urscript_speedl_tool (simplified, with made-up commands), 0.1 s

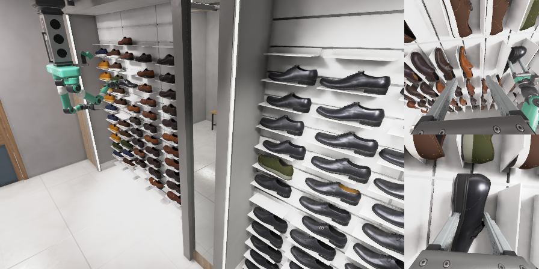R -945 492 2748, 50 1 86, 1 -100 0, 54. L -1235 767 2698, 97 0 25, 0 -100 0, 68. Base. Camera 2041, 0 39 92, 100 0 0

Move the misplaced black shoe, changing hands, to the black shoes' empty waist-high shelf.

right: speedl(in_tool([0.000, 0.036, -0.012, -0.03, 0.00, -0.07]), a=5)
right: rq_move(110)
left: speedl(in_tool([0.000, 0.000, 0.000, 0.00, 0.00, 0.00]), a=5)
left: rq_move(38)
set_base([0.000, 0.000, 0.00])
